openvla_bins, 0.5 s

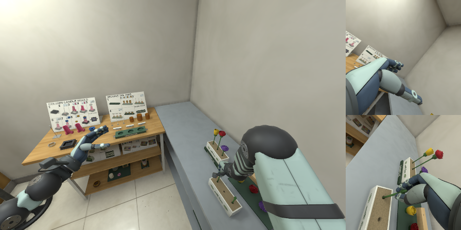R 270 332 650, 0 85 52, 16 -51 84, 1, tips 13 32 105, 20 45 106, 5 46 105, -8 34 54. L -263 83 452, 87 -33 36, 49 57 -66, 81, tips 13 10 103, 18 -89 104, 3 -89 105, -11 -90 102. Base. Camera 769, 0 -85 -53

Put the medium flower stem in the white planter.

128 126 127 128 128 128 10 128 126 128 128 130 128 128 129 128 128 128 128 128 128 128 128 128 128 255 128 128 128 128 128 128 128 128 128 128 128 128 128 128 128
